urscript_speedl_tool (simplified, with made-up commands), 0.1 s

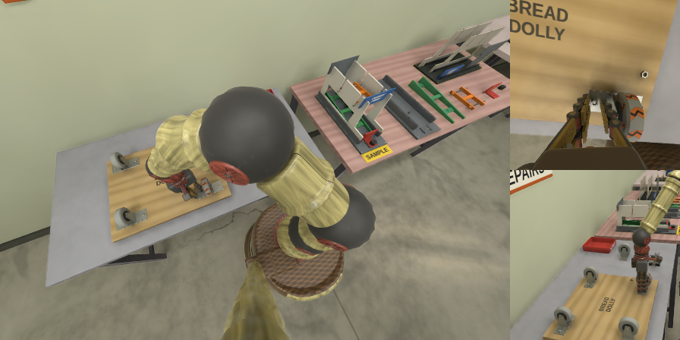R -261 736 240, 7 100 3, 83 -8 55, 21. Camera 800, 0 91 43, 100 0 0

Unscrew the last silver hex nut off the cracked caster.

speedl(in_tool([0.000, 0.000, 0.000, -0.01, -0.01, 2.04]), a=5)
rq_move(215)
